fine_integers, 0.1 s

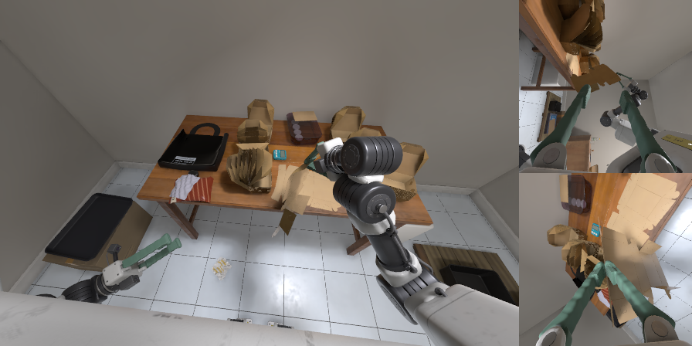R 553 -121 340, 60 20 -77, -64 -45 -62, 0. L 300 297 207, 65 -76 9, -15 -1 99, 60. Head 6 52. Camera 159 7 767, 62 6 -78, 10 -100 0
55333,-12070,33982,-22311,12566,-6123,0,29988,29733,20703,14538,4331,6715,6048,975,9015

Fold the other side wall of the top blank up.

57502,-13926,34272,-23786,10569,-7386,0,29996,29732,20696,14542,4338,6711,6048,970,9014
